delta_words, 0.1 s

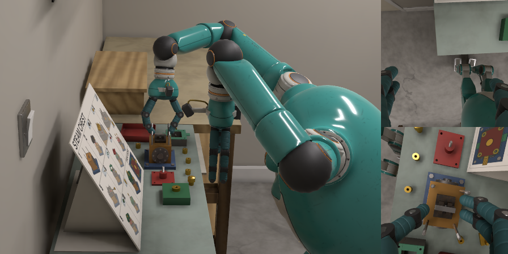R -57 687 1731, -1 97 -25, -95 -9 -29, 43, tips 0 -30 146, 12 29 147, -12 29 147. L 84 572 1262, 0 100 1, 4 -1 100, 126, tips 0 75 145, 12 -74 147, -12 -74 147. Camera 792, 2 36 93, 100 -4 0

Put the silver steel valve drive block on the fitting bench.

R down 10 near 2 tipaway 0 open 1t500500500i500500500m500500500 L right 0
